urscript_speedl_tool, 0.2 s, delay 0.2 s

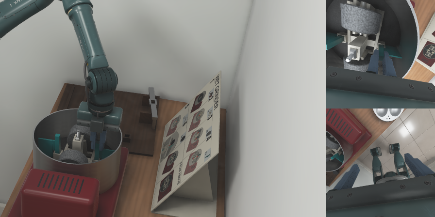R -321 737 904, -1 100 -1, -59 -1 -81, 110. L -61 943 1119, 0 100 1, 99 0 -11, 11. Base. Camera 1907, 7 58 81, 99 -12 0

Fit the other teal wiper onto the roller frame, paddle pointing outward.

speedl(in_tool([0.000, 0.000, 0.000, 0.00, 0.00, 0.00]), a=5) # right
rq_move(0) # right
speedl(in_tool([-0.001, -0.004, -0.030, 0.00, 0.00, 0.00]), a=5) # left
rq_move(202) # left
set_base([0.000, 0.000, 0.00])
